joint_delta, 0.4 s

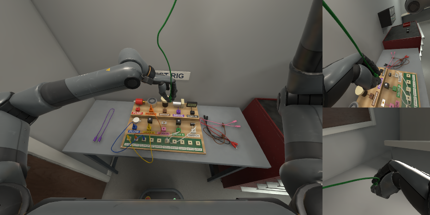R joints 70 49 -3 117 77 -60 -3, 517 -58 734, 69 54 -48, 2 65 76, 3, tips 16 36 123, 24 57 125, 6 54 124, -14 43 56. L joints 65 59 -54 126 83 -55 31, 481 -38 305, -17 -23 -96, -60 80 -9, 3, tips 17 -38 123, 24 -58 125, 6 -57 125, -13 -40 59. Torso joints 750. Base. Head 0 49. Camera 129 0 643, 66 0 -75, 0 -100 0

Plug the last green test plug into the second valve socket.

R343530643552666416422497t503521492i499486495m500491495r500500500 L490481484486478516488497t503479491i499513495m500511494r500499499 B500500500
